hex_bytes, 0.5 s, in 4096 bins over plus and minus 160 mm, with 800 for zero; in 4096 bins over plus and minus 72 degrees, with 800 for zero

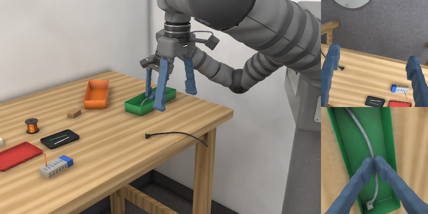R -39 560 1394, -28 95 11, -77 -29 57, 2. L 40 361 884, 0 100 0, -62 0 -78, 124. Camera 601, 0 40 92, 100 0 0

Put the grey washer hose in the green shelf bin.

7F98228977FE7FC7FBE2D800800800800800800000
